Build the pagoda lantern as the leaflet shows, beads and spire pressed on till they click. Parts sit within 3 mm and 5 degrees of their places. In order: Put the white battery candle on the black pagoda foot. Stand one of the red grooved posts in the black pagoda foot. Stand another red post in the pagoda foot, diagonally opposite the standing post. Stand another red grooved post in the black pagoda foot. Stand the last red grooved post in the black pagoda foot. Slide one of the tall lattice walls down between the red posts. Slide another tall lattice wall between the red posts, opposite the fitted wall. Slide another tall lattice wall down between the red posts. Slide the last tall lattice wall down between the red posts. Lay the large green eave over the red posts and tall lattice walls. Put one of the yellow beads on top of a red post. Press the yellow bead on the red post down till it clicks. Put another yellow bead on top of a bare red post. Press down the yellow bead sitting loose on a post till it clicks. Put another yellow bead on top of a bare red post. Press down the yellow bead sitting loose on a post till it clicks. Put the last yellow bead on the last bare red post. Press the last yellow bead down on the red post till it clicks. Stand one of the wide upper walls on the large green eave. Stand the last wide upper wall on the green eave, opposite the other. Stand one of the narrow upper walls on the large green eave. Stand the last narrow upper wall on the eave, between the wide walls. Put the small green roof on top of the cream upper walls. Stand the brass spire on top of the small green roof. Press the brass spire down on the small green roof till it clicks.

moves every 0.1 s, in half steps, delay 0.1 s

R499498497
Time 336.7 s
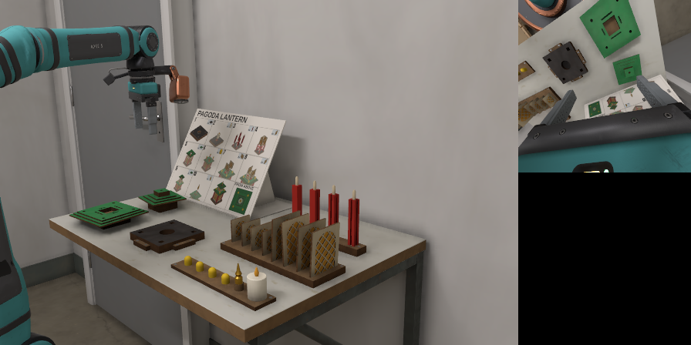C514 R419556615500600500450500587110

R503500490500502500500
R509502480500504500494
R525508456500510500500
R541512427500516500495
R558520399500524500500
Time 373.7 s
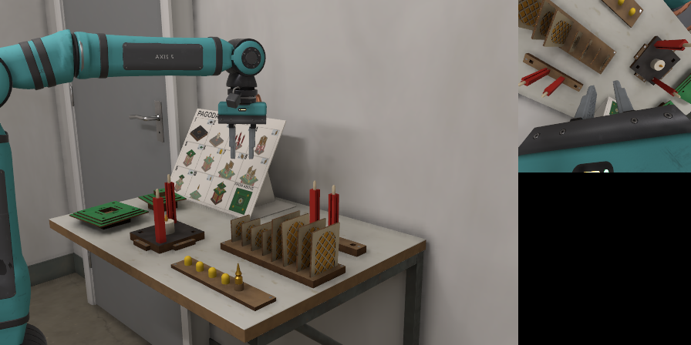C514 R492566566497600498401496488032

R654504518505428497500
R649506519504430495500
R634514516503436497500
R611526513503444497500
R579548509503460497500
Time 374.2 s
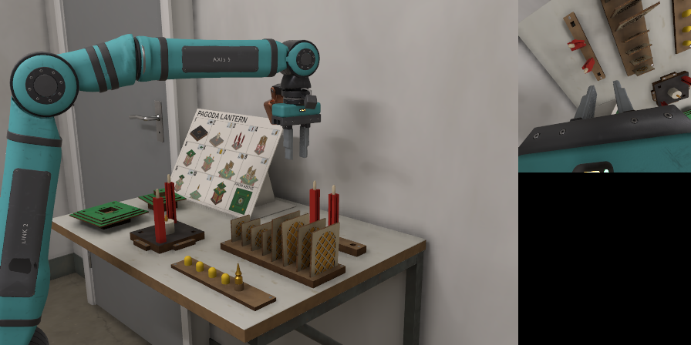C514 R520568570499600499417498445032

R549564505501474496500
R522560503
R508542501
R500520500
R497506501500500500500
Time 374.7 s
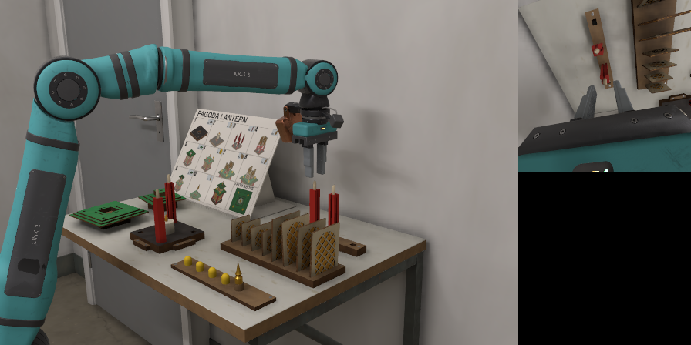C514 R529579571500600500426500433032

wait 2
R498498499
hold
R498504499
R496516501
R496536501
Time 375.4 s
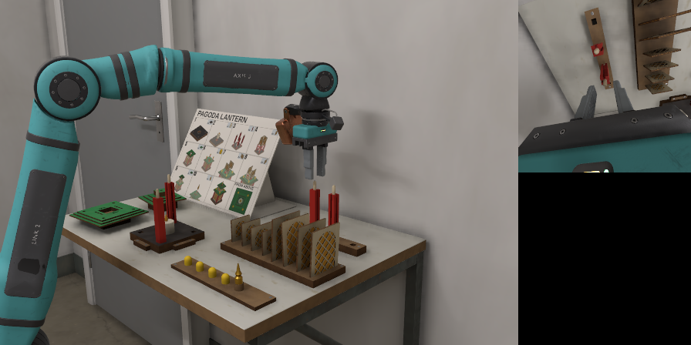C514 R529581571500600500426500433032

R497556501
R498570499
R498578499
R498572499
R498556499
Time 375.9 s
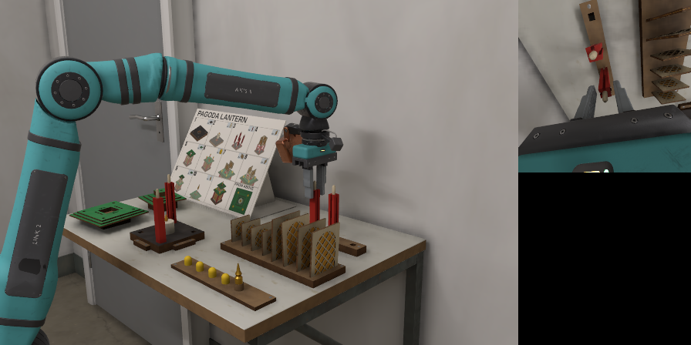C514 R529594571500600500426500433032

R498536499
hold
hold
hold
R498498499500500500469
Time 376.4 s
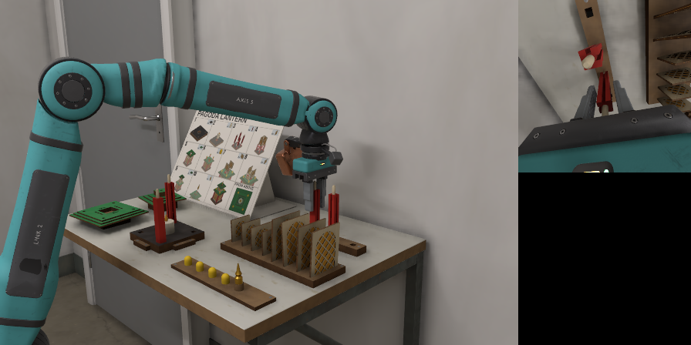C514 R529600571500600500426500433032

hold
hold
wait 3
R498484499
R498466499
R496440501
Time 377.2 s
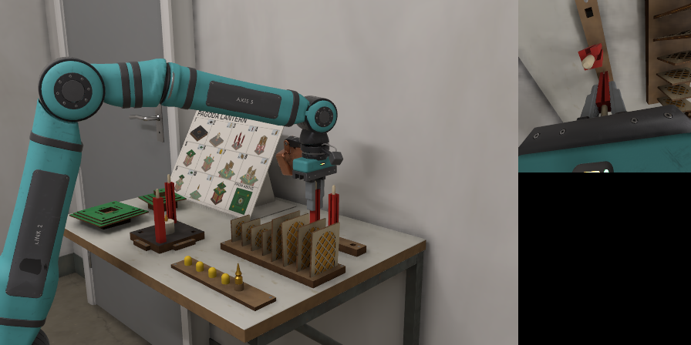C514 R529599571500600500426500433018

R489418501
R470402501
R444398503
R408416506
R378440507
